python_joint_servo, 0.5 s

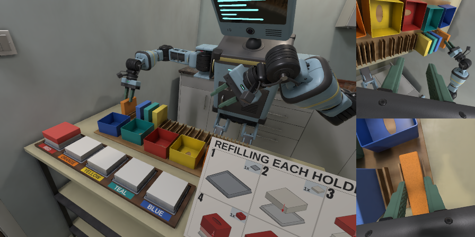R joints 111 110 -93 109 -91 62 -1, 349 -612 921, 35 -1 -94, 0 -100 1, 28. L joints 110 17 -59 75 112 -85 56, 528 -29 1126, -22 -70 -68, 0 -70 72, 38. Torso joints 419. Base. Camera 1068 85 1339, -79 -38 -49, -46 88 5
right.servo_j([1.943, 1.925, -1.632, 1.903, -1.587, 1.088, -0.022])
right.gripper.move(0.028)
left.servo_j([1.914, 0.290, -1.024, 1.314, 1.957, -1.490, 0.978])
left.gripper.move(0.038)
torso.move(0.419)
base.move(0.000, 0.000, 0.000)

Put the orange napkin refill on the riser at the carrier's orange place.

right.servo_j([1.991, 1.925, -1.425, 1.899, -1.520, 1.330, -0.023])
right.gripper.move(0.024)
left.servo_j([1.917, 0.289, -1.023, 1.313, 1.958, -1.491, 0.980])
torso.move(0.418)
